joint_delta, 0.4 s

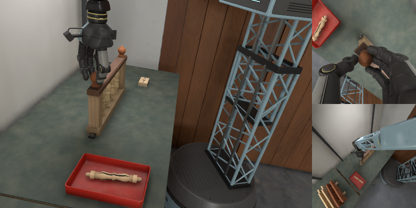R joints -45 68 -43 94 63 45 40, 736 190 240, 0 -1 -100, 37 -93 1, 33, tips 0 -25 176, 30 15 176, 0 31 179, -30 15 176. Torso joints 810. Camera 772 954 571, -28 -83 -49, -96 25 13

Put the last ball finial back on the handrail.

R470529448502558538867485t500508498i500502500m500485496r500501500
